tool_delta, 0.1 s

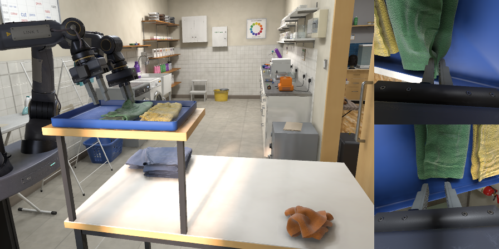R -284 167 948, 30 95 -7, 93 -31 -21, 30. L -232 214 1155, 25 97 -6, -94 26 22, 8. Base. Camera 1415, -1 27 96, 100 3 0

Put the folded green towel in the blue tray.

R500500500 L495503503496499500498 B500500500
